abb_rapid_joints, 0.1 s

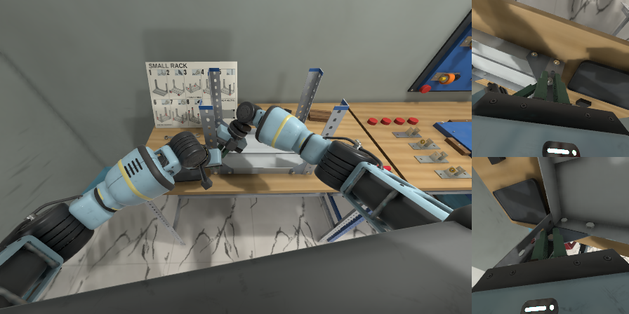R joints 81 12 -65 52 96 -75 -146, 577 -12 80, -13 62 -78, -13 -79 -60, 12. L joints 71 16 -67 91 41 -76 58, 545 -1 75, 40 -27 -88, 17 96 -22, 12. Torso joints 478. Base. Head -10 49. Camera 140 -13 577, 65 -11 -75, -17 -99 0
T_ROB_R: MoveAbsJ [80.8,12.1,-65.2,52.1,96.0,-74.7,-145.8], vmax, fine, tool0;
T_ROB_R: g_MoveTo 11.8;
T_ROB_L: MoveAbsJ [71.1,16.4,-67.0,91.2,41.1,-75.6,57.8], vmax, fine, tool0;
T_ROB_L: g_MoveTo 12.1;
Set_torso [478.1];
Set_base [0.0,0.0,0.0];
Set_head [-9.8,48.7];

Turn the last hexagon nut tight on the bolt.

T_ROB_R: MoveAbsJ [80.6,12.0,-65.1,52.1,96.1,-74.3,-145.7], vmax, fine, tool0;
T_ROB_R: g_MoveTo 0.0;
T_ROB_L: MoveAbsJ [78.5,7.4,-78.1,84.4,33.6,-91.1,58.9], vmax, fine, tool0;
T_ROB_L: g_MoveTo 0.1;
Set_base [0.2,0.0,0.0];
Set_head [-10.0,48.7];
